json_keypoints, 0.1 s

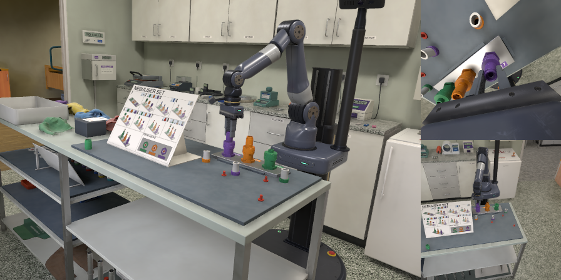R 439 -140 121, -1 0 -100, -34 -94 0, 27. Base. Camera 1493 634 421, -75 -62 -25, -65 76 6
{"arm": {"points": [439.7, -140.0, 241.4, 447.0, -117.8, 121.4, 430.9, -161.9, 121.4]}, "base": [0.0, 0.0, 0.000]}

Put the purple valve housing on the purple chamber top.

{"arm": {"points": [439.5, -140.3, 241.2, 449.5, -110.9, 121.2, 428.2, -169.2, 121.2]}, "base": [0.0, 0.2, 0.000]}
